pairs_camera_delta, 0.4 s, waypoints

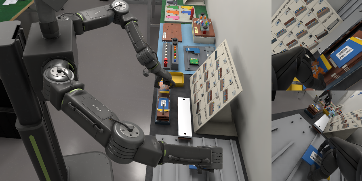R 240 286 1009, 1 77 63, 11 -63 77, 27, tips 13 12 91, 13 66 92, 5 37 54, -8 35 48, -18 35 44. L 143 -9 1307, 1 78 63, -99 -7 9, 27, tips 14 -13 91, 13 -67 92, 5 -38 54, -8 -36 48, -18 -35 44. Base. Camera 899, -1 -78 -63

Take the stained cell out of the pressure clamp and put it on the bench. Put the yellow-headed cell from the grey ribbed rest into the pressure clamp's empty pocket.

R: position x=+0 y=-1 z=-1 grip=-15 thumb thumb_x=+0 thumb_y=+12 thumb_z=-3 index index_x=+2 index_y=-13 index_z=-4 middle middle_x=+0 middle_y=+1 middle_z=-1 ring ring_x=-1 ring_y=+1 ring_z=-2 little little_x=+0 little_y=+0 little_z=-1 | L: position x=+1 y=-1 z=-1 grip=-15 thumb thumb_x=+0 thumb_y=-13 thumb_z=-3 index index_x=+2 index_y=+14 index_z=-4 middle middle_x=+0 middle_y=+0 middle_z=+0 ring ring_x=+0 ring_y=+0 ring_z=+0 little little_x=+0 little_y=+0 little_z=+0 | base forward=+0 left=+0 turn_left=+0.0
